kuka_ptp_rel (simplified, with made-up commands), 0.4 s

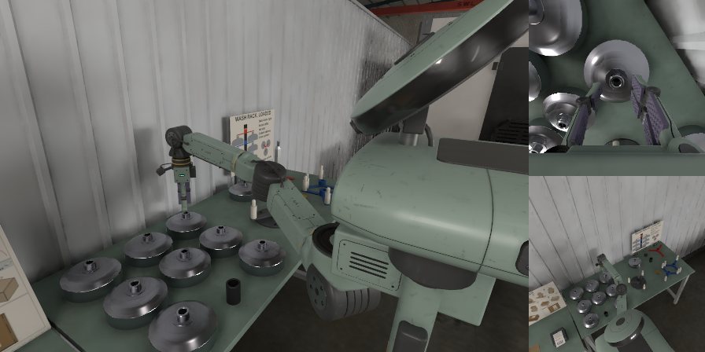R joints 40 106 -87 45 -81 103 -39, 863 -198 113, 0 0 -100, 70 -71 0, 48. Torso joints 602. Base. Camera 120 492 568, 48 -81 -33, -86 -51 2

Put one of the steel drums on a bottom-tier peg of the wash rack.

PTP_REL {A1 2.09, A2 -2.14, A3 -0.43, A4 4.34, A5 -0.44, A6 -2.44, A7 1.90}
